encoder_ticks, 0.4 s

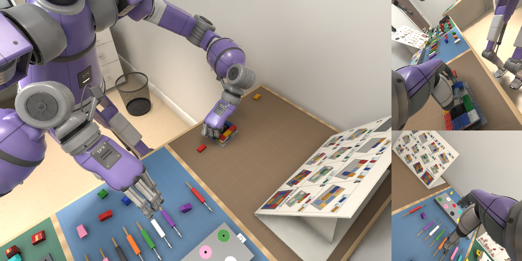R joints 69 62 -34 143 -129 97 -119, 419 -206 225, 0 0 -100, 100 0 0, 96, tips 15 -12 123, 21 106 124, 4 106 125, -13 107 122. L joints 61 49 -48 100 90 -74 -70, 409 157 22, 0 0 -100, 22 98 0, 3, tips 18 -33 106, 19 -60 108, 7 -43 65, -10 -41 57. Torso joints 404. Base. Camera 658 -331 655, -37 55 -75, 85 52 -4
2836,2754,1663,3679,579,3147,688,96,15,-12,123,21,106,124,4,106,125,-13,107,122,2739,2605,1496,3186,3073,1206,1253,3,18,-33,106,19,-60,108,7,-43,65,-10,-41,57,404,0,0,2048

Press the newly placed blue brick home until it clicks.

2836,2754,1663,3679,579,3147,688,96,15,-12,123,21,106,124,4,106,125,-13,107,122,2726,2613,1504,3192,3063,1232,1285,0,18,-40,103,20,-52,104,7,-44,63,-11,-43,56,404,0,0,2048
